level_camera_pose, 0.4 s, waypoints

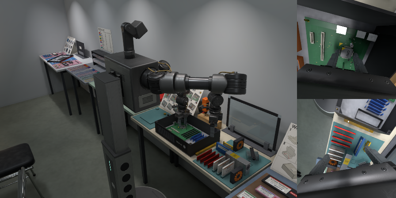R 341 827 1290, 0 100 0, 39 0 92, 110. L 199 1014 1686, 0 100 0, 83 0 55, 43. Base. Camera 1054, -3 42 91, 100 7 0
R585707573500600500539500592110 L550753671500600500583500555043 B500500500

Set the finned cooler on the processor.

R606719571500600500577500564088 L539735681500600500582500557043
